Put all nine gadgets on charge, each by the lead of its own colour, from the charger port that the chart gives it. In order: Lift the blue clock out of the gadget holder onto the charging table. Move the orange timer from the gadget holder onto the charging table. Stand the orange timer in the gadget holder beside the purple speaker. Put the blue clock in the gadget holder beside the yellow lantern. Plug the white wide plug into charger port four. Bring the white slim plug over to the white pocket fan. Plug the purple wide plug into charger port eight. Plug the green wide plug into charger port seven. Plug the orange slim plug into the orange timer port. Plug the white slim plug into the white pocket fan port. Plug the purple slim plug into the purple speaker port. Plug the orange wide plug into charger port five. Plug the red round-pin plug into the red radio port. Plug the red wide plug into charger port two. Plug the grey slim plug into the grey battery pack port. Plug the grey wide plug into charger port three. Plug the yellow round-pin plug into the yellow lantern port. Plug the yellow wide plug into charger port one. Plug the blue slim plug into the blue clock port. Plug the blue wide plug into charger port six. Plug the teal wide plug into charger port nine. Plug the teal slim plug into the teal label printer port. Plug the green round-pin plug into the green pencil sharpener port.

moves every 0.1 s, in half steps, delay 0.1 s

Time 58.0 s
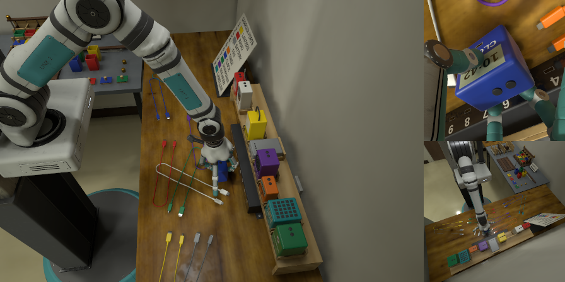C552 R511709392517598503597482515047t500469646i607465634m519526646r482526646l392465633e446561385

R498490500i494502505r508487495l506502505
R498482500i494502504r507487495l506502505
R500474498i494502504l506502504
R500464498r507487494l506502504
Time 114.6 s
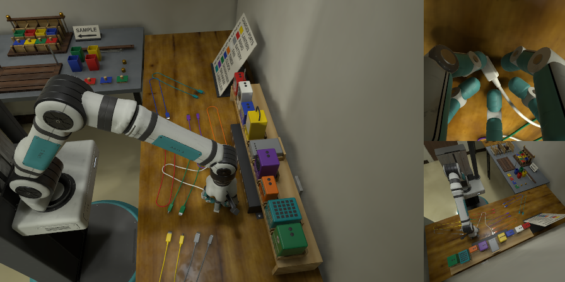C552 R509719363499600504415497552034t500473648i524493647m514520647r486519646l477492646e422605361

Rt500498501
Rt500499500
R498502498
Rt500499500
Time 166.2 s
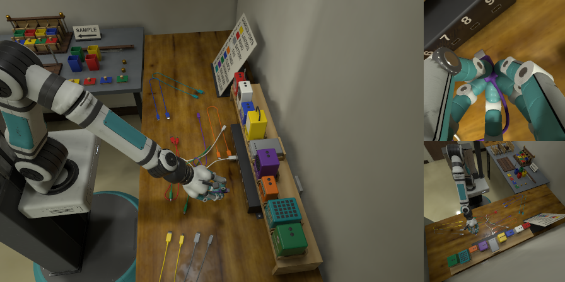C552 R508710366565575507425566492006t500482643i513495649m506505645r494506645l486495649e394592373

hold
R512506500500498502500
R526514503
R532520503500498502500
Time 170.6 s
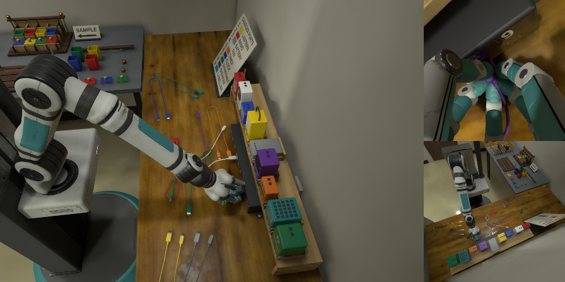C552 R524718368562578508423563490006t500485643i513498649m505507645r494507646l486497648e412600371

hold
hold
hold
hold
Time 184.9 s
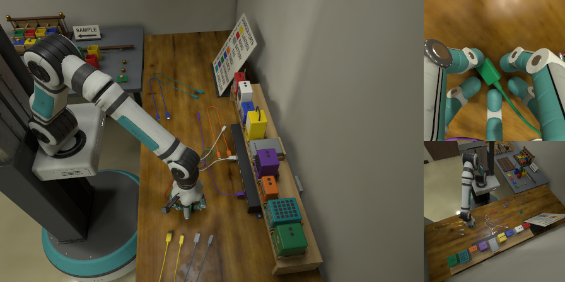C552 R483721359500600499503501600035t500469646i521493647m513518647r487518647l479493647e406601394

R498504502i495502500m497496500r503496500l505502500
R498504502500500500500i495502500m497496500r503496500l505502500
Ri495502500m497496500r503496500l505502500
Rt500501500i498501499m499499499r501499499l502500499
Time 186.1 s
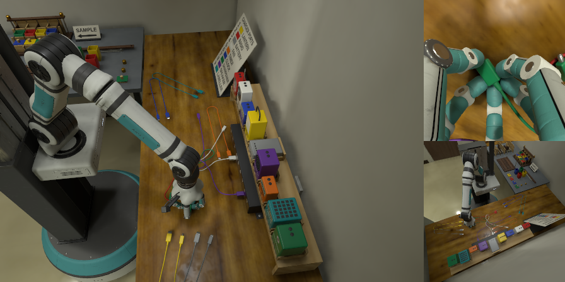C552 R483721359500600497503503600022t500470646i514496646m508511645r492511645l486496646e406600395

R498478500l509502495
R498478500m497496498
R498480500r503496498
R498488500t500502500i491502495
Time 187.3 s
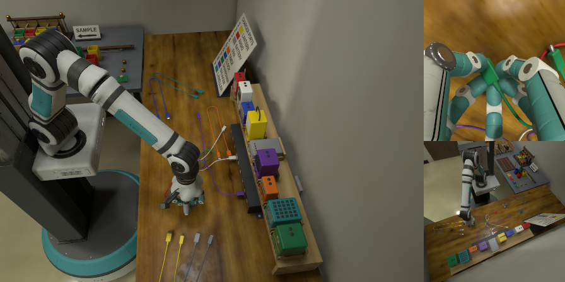C552 R483715359500600497503503600017t500474646i514496647m507510645r493510645l486496647e404599396

Ri495501498r501500500l505501498
hold
Rt500499500i496501498l504501498
hold
Rm500500501
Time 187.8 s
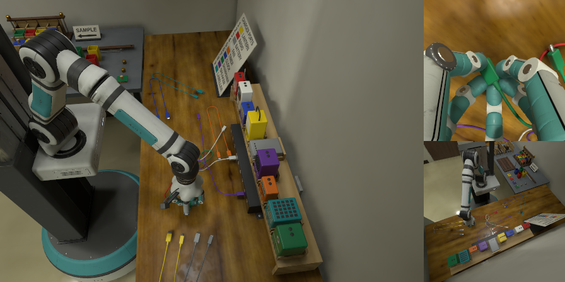C552 R483715359500600497503503600018t500474646i514496647m507510645r493510645l486496647e404599396

Rt500501500i494501497m499498499r501498499l506501497
R498496500t500504499i489503495m496494497r504495497l510503495
Rt500506498i487503493m494492495r505493495l513503493
R498496500r505493495
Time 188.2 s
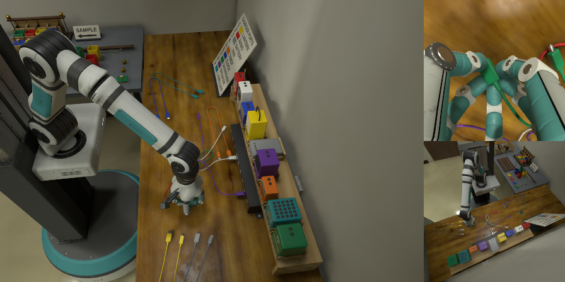C552 R483715359500600497503503600016t500475645i514496647m507509645r493509645l486496647e404599396

R498496500i487504493m495493495r505493496l513504493
hold
Rr505494496
hold
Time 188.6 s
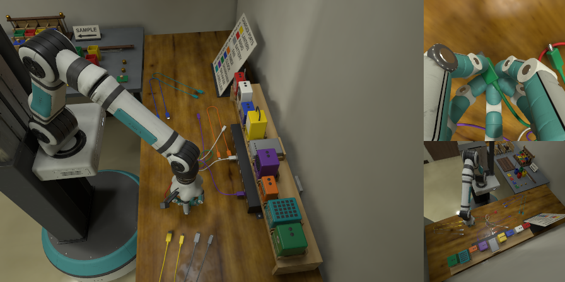C552 R483715359500600497503503600013t500476645i513496647m506508645r494508645l486496647e404599396

hold
R500496498t500502499i489503494m496496497r504496497l511503494
Rt500501500i491503496m498497499r502498499l509503496
R498496500t500499500i493502496m498498499r502499499l507502497
Rt500499501i493502497m499499499r501499500
R498496500i494502497m499499499r501499500l506502497
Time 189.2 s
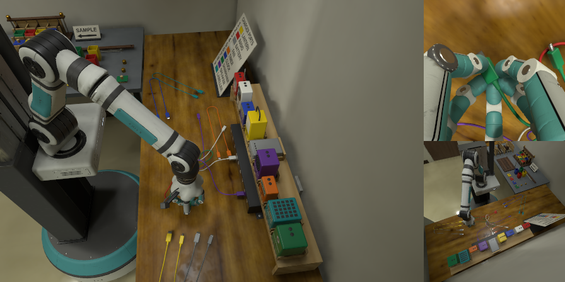C552 R483714359500600497503503600015t500476645i514496648m507509646r493508645l486496648e404599396

Rr501500500
Rm499499500l506502498
hold
Ri492502497m498497499r502498499l508502497
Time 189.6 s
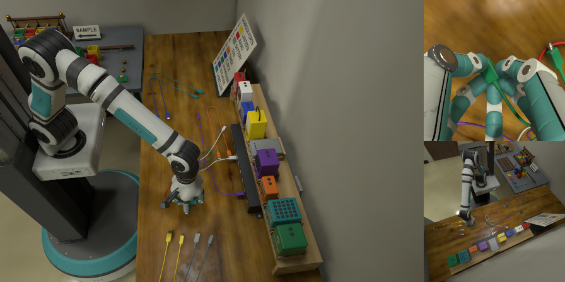C552 R483714359500600497503503600016t500475646i514496648m507509646r493509646l486496648e403599396

Rt500504499i487503494m495493496r505494496l512503494
R498496500t500506497i484505491m493491493r507491494l516504491
Rt500506497m493491493r507491494
R498496500t500506497i484505491
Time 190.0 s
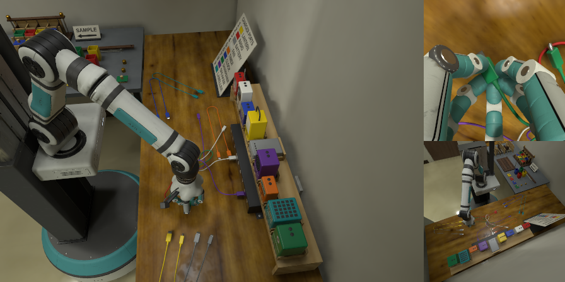C552 R483714359500600497503503600013t500476645i513496648m506508645r494508645l486496648e403599396

hold
hold
R498496500t500505498i486504492m495493495r505493495l514504492
Rt500503499i488503494m496495497r504495497l512503494
R498496500t500502499i490503495m497496498r503497498l510503495
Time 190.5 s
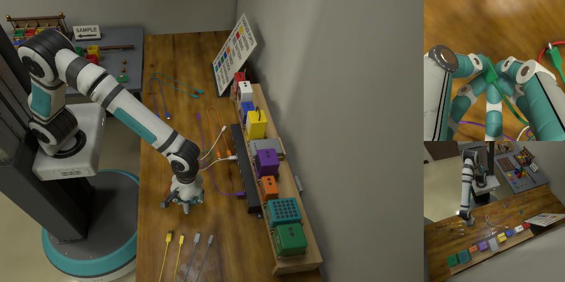C552 R483713359500600497503503600013t500476646i514496648m506508645r494508645l486496648e403599396

R498496500t500501500i491503496m498497499r502498499l509502496
Ri492502496m498498499r502498499l508502496
Rr502499499
Rt500501500i492502496m498498499l508502496
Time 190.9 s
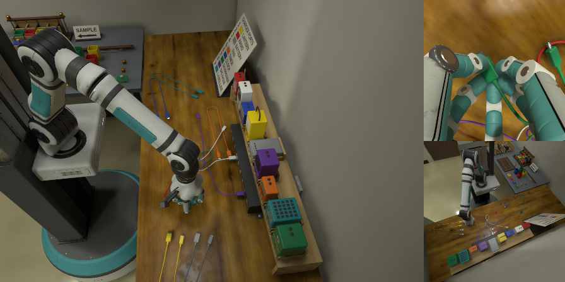C552 R483713359500600497503503600014t500476646i514496649m506509646r493508646l486496649e403599396

Rl507502497
Rt500502499i491503496m497497498r503497498l509503496
R498496500t500505498i486504493m494493495r506493496l514504493
Rt500508497i482505490m492489493r508490493l518505490
R498496500
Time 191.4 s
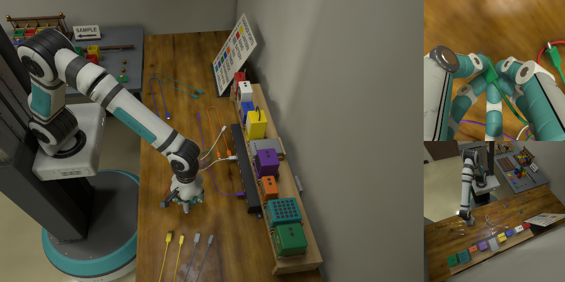C552 R483713359500600497503503600013t500476646i513496649m506508646r494508646l486496649e403599396

R498496500t500508496i482505490l518505490
Rr508490493
hold
hold
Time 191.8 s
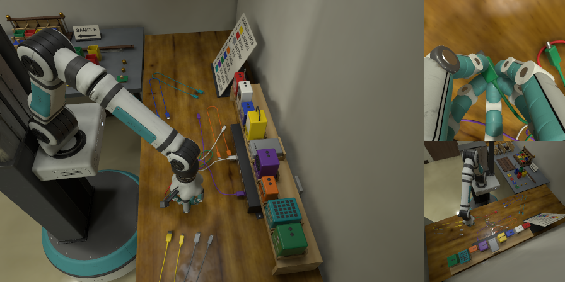C552 R483713359500600497503503600012t500476646i513496649m506507646r494507646l487496649e403598396

Rt500506497i485504492m494493495r506493495l515504492
R498496500t500505498i487504493m496495496r505495496l513504493
Rt500504498i489503494m497496497r504496497l511503494
R498496500t500503499i490503495m497497498r503497498l510503495
R498496500t500502499m497497498r502497498
Ri491502496m498497499r502498499l509502496
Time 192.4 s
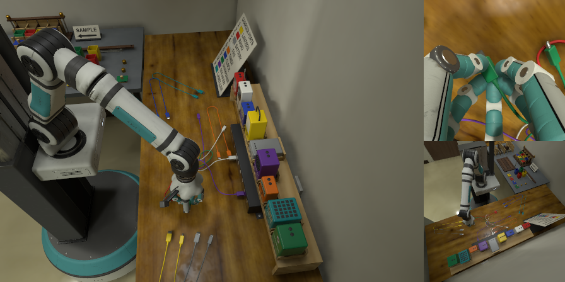C552 R483712359500600497503503600013t500476646i514496649m506508647r494508646l486496649e403598396

Rm498498499l508502496
Rt500501500i492502496
Rt500503499i490503495m497496497r503496497l510503495
Rt500506498i485504492m494492495r506493495l515504492
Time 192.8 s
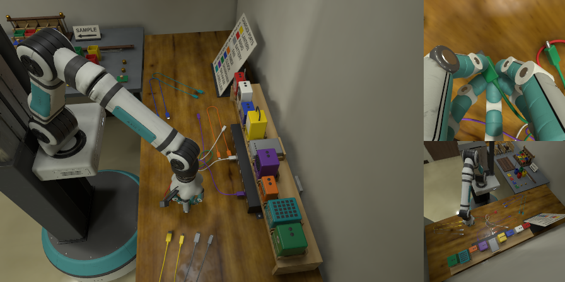C552 R483712359500600497503503600014t500476646i514496649m506508647r493508647l486496649e403598396

R498496500t500509496i481506489m492489492r508489492l519505489
Rm492489492
R498496500r508490493
hold
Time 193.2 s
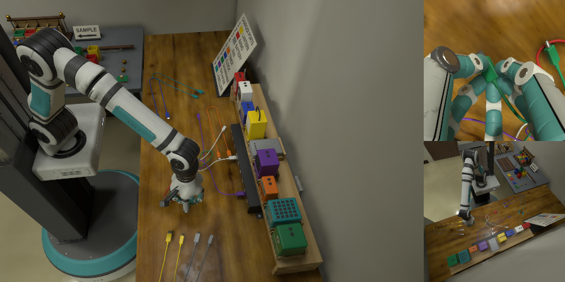C552 R483712359500600497503503600012t500476647i513496649m506507646r494507646l487496649e402598396

hold
hold
R500496498t500507497i484504492m494493495r506493495l516504492
Rt500505497i487504493m495494496r505495496l513504493
R498496500t500504498i488503494m496496497r504496497l512503494
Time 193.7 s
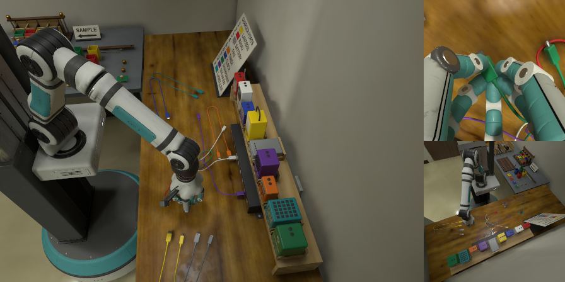C552 R483711359500600497503503600012t500476647i513496649m506507646r494507646l486496649e402598396

Ri489503495m497496498r503497498l511503495
R498496500t500503499i490503495m497497498r503497498l510503495
Rr503498498
Rt500502499i491502495m497497498r502498498l509502495
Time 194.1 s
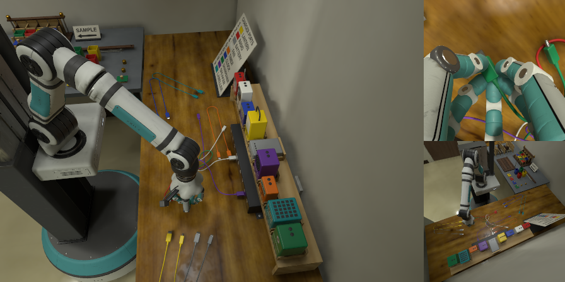C552 R483711359500600497503503600013t500476647i514496650m506508647r494508647l486496649e402598396

Rr502498499l509502496
Rt500503499i490503495m497496498r504496498l511503495
Rt500506498i485504492m494492495r507492495l515504492
R498496500t500510495i480506488m491488491r509488491l520506488
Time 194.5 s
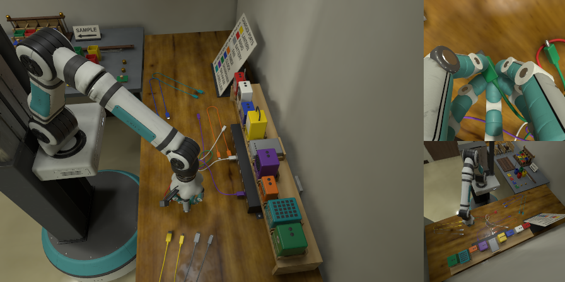C552 R483711359500600497503503600013t500476647i514496649m506508647r494508647l486496649e402598396

Rt500510495
R498496500
R498496500
hold
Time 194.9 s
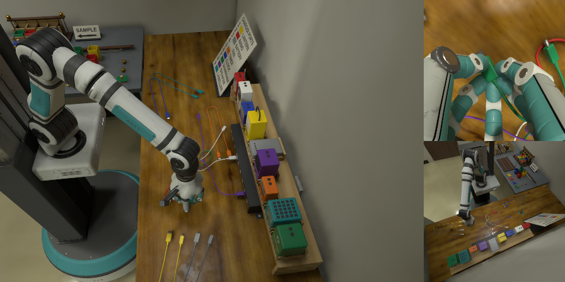C552 R483711359500600497503503600011t500476647i513497649m505507646r494506646l487497649e402598396

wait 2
Rt500508496i483505491m493492494r507492494l517504491
R498496500t500506498i486504493m495494496r505494496l514504493
Rt500505498i487503494m496495497r504496497l513503494
R498496500t500504498i489503494m496496497l511503494
Ri489503495m497496498r503497498l511503495
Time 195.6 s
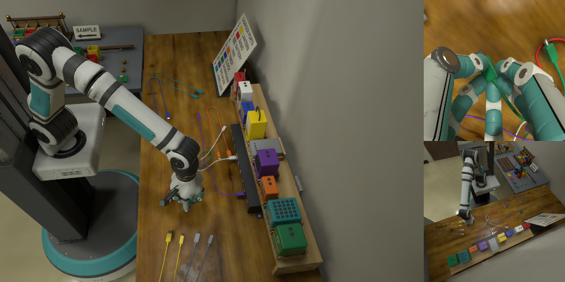C552 R483710359500600497503503600012t500476647i513496650m506507647r494507647l486496650e402598397

Rt500503499i490503495m497497498l510503495
Rr503497498l510502495
Rm497497498r503497498
Rt500504498i489503494m496495497r504496497l511503494
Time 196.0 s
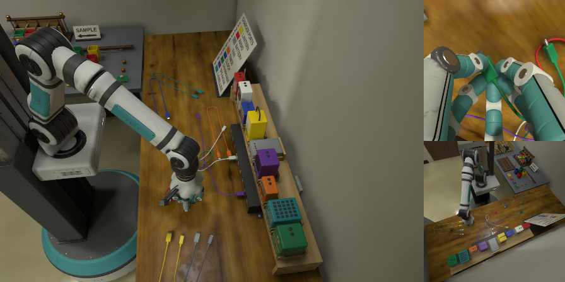C552 R483710359500600497503503600013t500476647i514496650m506508647r494508647l486496650e402598397

R498496500t500508497i483505491m493491494r507492494l517505491
Rt500512494i478506486m490486489r511487490l522506486
R498496500t500513494i476507485m489485488r512485489l524507485
R498496500t500513493i476507485r511486489l524507485
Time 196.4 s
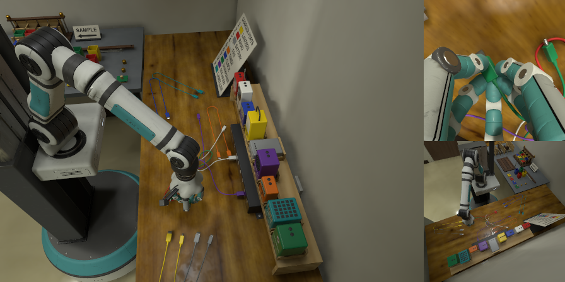C552 R483710359500600497503503600011t500476647i513497649m505506646r495506646l487497649e402598397

hold
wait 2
Rt500510495i480505488m491490492r508490492l520505488
R498496500t500508496i483504491m493492494r507492494l517504491
Rt500507497i485504493m494494496r505494496l514504493
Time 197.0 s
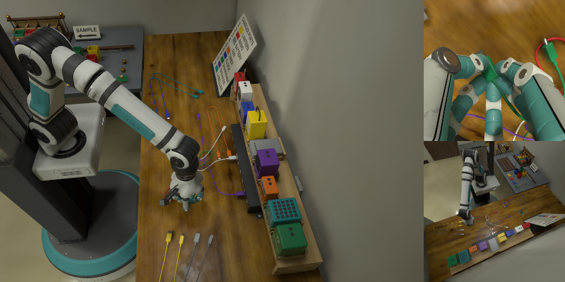C552 R483710359500600497503503600011t500476647i513497649m506506646r494506646l487497649e402598397

R498496500t500505498i487503494m495495497r504496497l513503494
Ri488503494m496496497l512503494
Rt500504498i489503494m496496497r504497497l511503494
Ri489503495m497497498r503497498l511503495
Ri490502495l510502495
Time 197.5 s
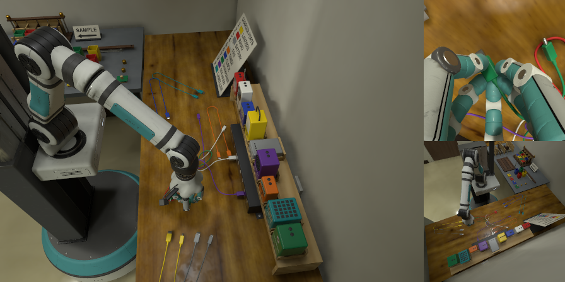C552 R483709359500600497503503600012t500476647i513497650m506507647r494507647l486497650e401598397

Rt500505498i488503494m496495497r504496497l512503494
R498496500t500510496i481505489m492489492r509490493l519505489
Rt500515493i474508483m487483486r513483487l527508483
R498496500t500518491i470509479m485480483r515481483l530509479
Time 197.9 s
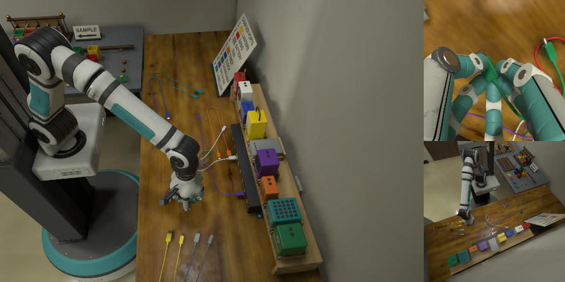C552 R483709359500600497503503600011t500476647i513497650m505506647r495506646l487497650e401598397

R498496500t500518490l530508479
Rr514482484
hold
hold
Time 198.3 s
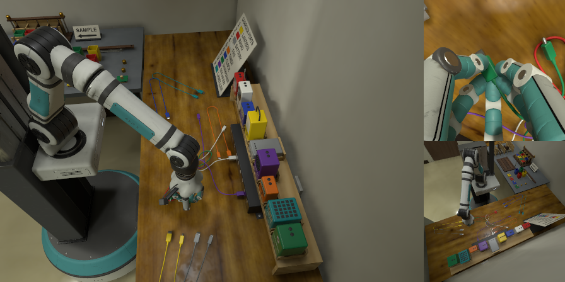C552 R483709359500600497503503600010t500476647i513497650m505505646r495505646l487497649e401598397

R498506498502500500500
R498514498
R498516500504500500500
R498514500
hold
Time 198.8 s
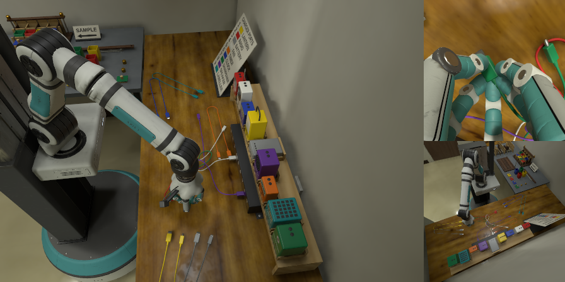C552 R483712359499600500503500600010t500476647i513497650m505505646r495505646l487497649e403599396

R498502500
hold
hold
R498510500t500517491i472508481m487484485r513484486l528508481
R498520500t500514493i475507485m489486489r511487490l525507485
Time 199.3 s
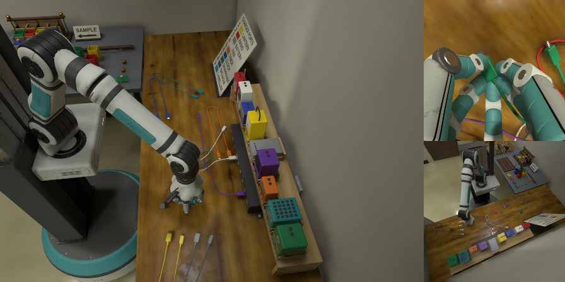C552 R483713359500600500503500600010t500476647i513497650m505505646r495505646l487497649e403599395

R498522502t500512494i478506487m490488491r510489491l522506487
R500516506t500511494i480506488m491490492r509490492l520505488
R500514508t500510495i481505489m492491493r508491493l519505489
R498512506i482505490r508492494l518505490
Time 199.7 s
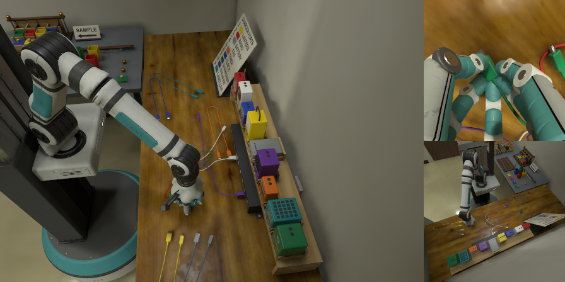C552 R483718360500600500503500600011t500476647i513497650m505506647r494506646l487497650e405600395

R498506504t500509496m493492494r507492494
Ri483504490r507492494l517504490
Rt500508496i483504491r507493494l517504491
Rm493492494
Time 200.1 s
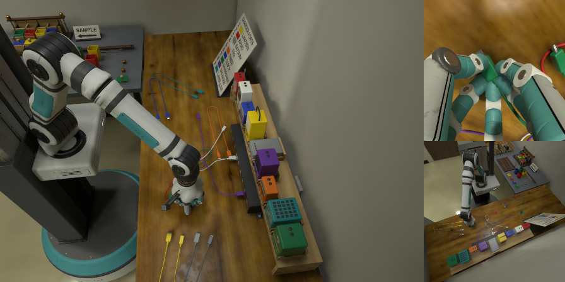C552 R483719360500600499503501600011t500476647i513497650m506506647r494506647l487497650e406600395

Ri484504492m494493495r506493495l516504492
R498498500t500505498i491502494m498498497r502498497l509502494
R498496500t500500498i503498496m505508499r495508499l497498496
Rt500497500i511495497m510514500r491515500l489495497
Rt500496500i513495498m510515501r490515501l488495498
Ri511495499l489496499
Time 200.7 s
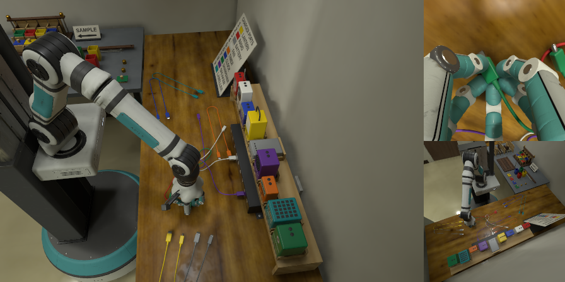C552 R483719361500600500503500600025t500475646i518494647m511515646r489515646l481494646e406600395

Rt500501500i503499500m501503500r498503500l497499500
R498496500t500499500i502499500m501502500r499502500l497499500
R498490500t500498500i502500501
R498474500t500494500i505498500m503505500r497504500l495498500
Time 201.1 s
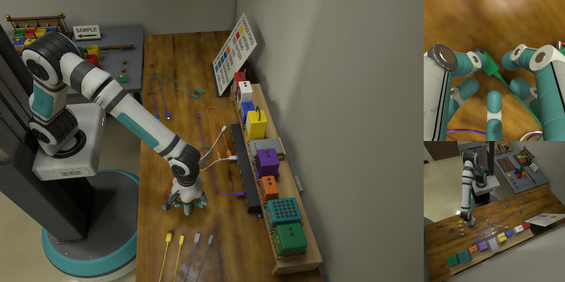C552 R483718361500600500503500600037t500473647i525492646m516522647r484522646l474492646e405600395

R498458500t500499500i501500500m501501500r499501500l499500500
R498448500t500497500i503499500m503503500r498503500l497499500
R498448500t500496500i504499500m503503500r497504500l496499500
R500466500t500496500
